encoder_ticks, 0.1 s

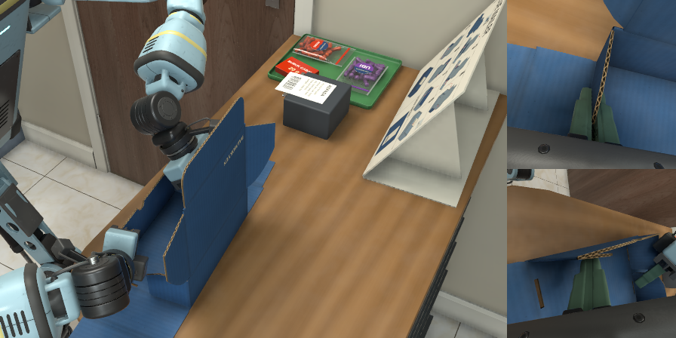R joints 78 42 -65 90 -60 73 -155, 463 -109 50, -29 78 -56, -1 58 81, 0. L joints 114 24 -113 107 -133 67 -84, 552 82 26, 59 -2 -81, -3 -100 0, 3. Torso joints 451. Base. Camera 933 -725 923, -27 68 -68, 93 36 0
2935,2529,1310,3071,1363,2877,280,0,3342,2325,764,3260,532,2815,1095,3,451,0,0,2048

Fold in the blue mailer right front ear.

2932,2531,1312,3071,1364,2877,280,0,3335,2322,760,3255,524,2820,1106,0,450,0,0,2048
